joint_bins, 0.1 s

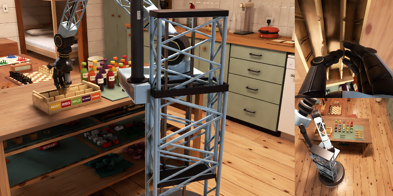R joints -56 41 -14 108 10 22 13, 561 473 900, 19 8 -98, 89 40 21, 0, tips 0 -14 175, 30 6 176, 0 10 179, -30 6 176. Torso joints 543. Base. Camera -1354 562 1464, 90 -28 -33, -30 -96 0

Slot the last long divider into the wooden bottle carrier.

128 128 128 128 128 127 128 0 128 128 128 128 128 128 128 127 127 128 128 128 128 128 128 128
